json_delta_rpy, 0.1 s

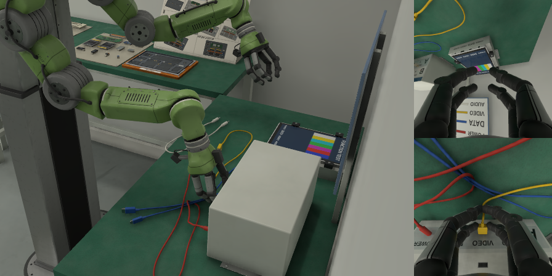R 552 -142 36, 36 0 -93, -1 100 0, 0, tips 18 -5 147, 18 5 146, -18 13 146, -18 -16 146. L 542 296 193, 62 -25 -74, 37 93 0, 20, tips 18 18 146, 18 -18 146, -18 -18 146, -18 18 146. Base. Camera 860 -959 769, -32 78 -54, 91 40 3

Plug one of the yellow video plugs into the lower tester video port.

{"right": {"position": {"x": 1.7, "y": -0.6, "z": -0.4}}}
